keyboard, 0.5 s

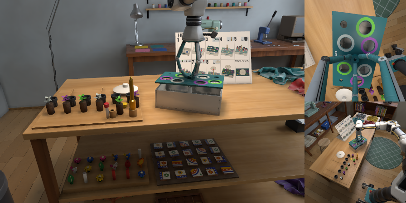R 158 275 873, 0 100 -1, -68 -1 -74, 22, tips 0 -18 198, 15 8 199, -15 8 199. Base. Camera 408, -1 41 91, 100 2 0

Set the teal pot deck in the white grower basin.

> f12 x15
